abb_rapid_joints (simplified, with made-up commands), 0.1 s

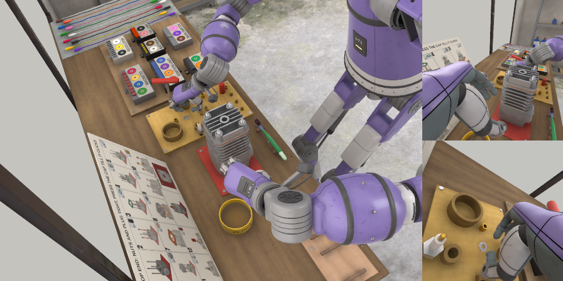R joints 61 43 -65 103 14 -88 83, 500 -229 29, -4 -12 -99, 87 -49 3, 14, tips 17 26 107, 17 68 108, 6 43 74, -10 40 66. L joints 77 54 -55 81 123 -71 -27, 488 178 214, -40 -48 -78, -64 76 -13, 49, tips 15 -15 124, 24 -78 126, 6 -79 125, -10 -41 66. Torso joints 466. Base. Camera 678 537 891, -18 -57 -80, -89 43 -11
T_ROB_R: MoveAbsJ [61.2,42.7,-65.0,103.3,14.0,-87.9,82.9], v10, fine, tool0;
T_ROB_R: g_MoveTo 14.2;
T_ROB_R: Set_thumb [17.3,26.3,106.7];
T_ROB_R: Set_index [17.1,67.5,108.0];
T_ROB_R: Set_middle [6.0,43.4,73.8];
T_ROB_R: Set_ring [-10.2,40.2,66.0];
T_ROB_L: MoveAbsJ [77.0,54.1,-54.6,81.2,123.3,-70.8,-27.1], v10, fine, tool0;
T_ROB_L: g_MoveTo 48.9;
T_ROB_L: Set_thumb [15.3,-14.7,124.3];
T_ROB_L: Set_index [23.9,-78.4,125.7];
T_ROB_L: Set_middle [6.4,-78.9,125.5];
T_ROB_L: Set_ring [-10.2,-40.6,65.9];
Set_torso [466.2];
Set_base [0.0,0.0,0.0];

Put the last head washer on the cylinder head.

T_ROB_R: MoveAbsJ [61.0,42.3,-65.0,102.4,13.8,-88.0,83.1], v50, fine, tool0;
T_ROB_R: Set_thumb [17.2,26.4,106.7];
T_ROB_R: Set_index [17.0,67.4,108.0];
T_ROB_R: Set_middle [5.8,43.6,73.6];
T_ROB_R: Set_ring [-10.2,40.2,65.6];
T_ROB_L: g_MoveTo 48.8;
T_ROB_L: Set_thumb [15.3,-14.2,124.3];
T_ROB_L: Set_middle [6.4,-78.9,125.6];
T_ROB_L: Set_ring [-10.2,-40.8,65.3];
Set_base [0.0,0.2,0.0];
